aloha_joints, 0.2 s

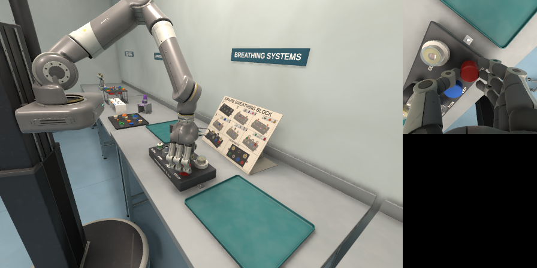R joints -22 49 -50 120 47 47 47, 479 -169 92, -2 -3 -100, -61 -79 3, 39, tips 0 -33 176, 30 26 177, 0 30 178, -30 26 177. Torso joints 850. Base. Camera 355 -786 487, 26 88 -39, 96 -27 4
[-0.380, 0.860, -0.881, 2.100, 0.812, 0.829, 0.821, 0.26, 0.000, -0.033, 0.176, 0.030, 0.026, 0.177, 0.000, 0.030, 0.178, -0.030, 0.026, 0.177, 0.850, 0.000, 0.000, 0.000]

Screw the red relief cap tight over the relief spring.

[-0.408, 0.898, -0.922, 2.095, 0.843, 0.878, 0.987, 0.15, 0.000, -0.019, 0.172, 0.030, 0.024, 0.176, 0.000, 0.023, 0.176, -0.030, 0.024, 0.176, 0.850, 0.000, 0.000, 0.000]
